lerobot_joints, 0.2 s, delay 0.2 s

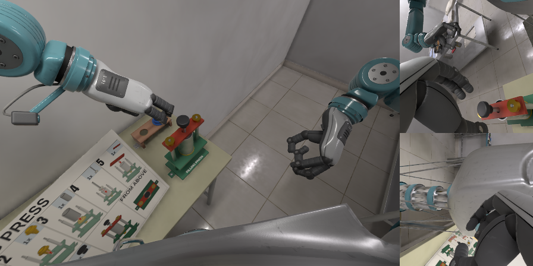R joints 13 81 -19 123 132 -84 -143, 255 -250 253, 19 63 -75, -94 34 5, 13, tips 17 27 106, 17 67 108, 6 43 74. L joints 105 47 -94 125 104 -46 -43, 375 53 337, 37 -15 -92, 36 93 0, 50, tips 15 -15 124, 24 -79 125, 6 -79 125. Torso joints 399. Base. Camera 111 -13 625, 56 -10 -82, -18 -98 0
{"right_j1.pos": 12.7, "right_j2.pos": 80.8, "right_j3.pos": -19.1, "right_j4.pos": 122.8, "right_j5.pos": 132.5, "right_j6.pos": -83.9, "right_j7.pos": -143.0, "right_grip.pos": 14, "right_thumb_x.pos": 16.7, "right_thumb_y.pos": 26.8, "right_thumb_z.pos": 106.2, "right_index_x.pos": 17.3, "right_index_y.pos": 67.0, "right_index_z.pos": 107.6, "right_middle_x.pos": 6.5, "right_middle_y.pos": 43.2, "right_middle_z.pos": 73.9, "left_j1.pos": 104.6, "left_j2.pos": 46.6, "left_j3.pos": -93.6, "left_j4.pos": 124.8, "left_j5.pos": 103.7, "left_j6.pos": -46.5, "left_j7.pos": -43.3, "left_grip.pos": 52, "left_thumb_x.pos": 15.3, "left_thumb_y.pos": -14.8, "left_thumb_z.pos": 124.4, "left_index_x.pos": 24.3, "left_index_y.pos": -79.4, "left_index_z.pos": 125.4, "left_middle_x.pos": 6.4, "left_middle_y.pos": -79.4, "left_middle_z.pos": 125.0, "t1.pos": 399.5, "forward.pos": 0.0, "left.pos": 0.0, "turn_left.pos": 0.0}

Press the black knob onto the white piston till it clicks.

{"done": true}
